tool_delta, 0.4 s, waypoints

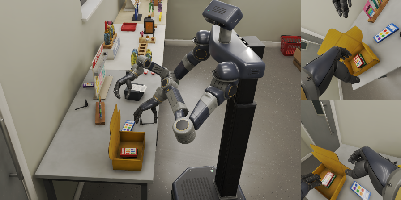R -159 897 1410, -2 77 -64, -99 -8 -7, 26, tips 15 26 125, 21 67 126, 4 68 125, -12 67 122, -28 70 109. L -27 975 1290, -3 97 -25, 100 1 -9, 82, tips 15 2 124, 21 -95 125, 4 -95 125, -12 -96 122, -28 -96 106. Base. Camera 1172, 0 55 84, 100 1 0

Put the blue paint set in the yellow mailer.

R490523483496510518499t500500499i500500500m500499501r500500500l500500500 L640426546503486510500t500500500m500500500r500500500l500500500 B500500500
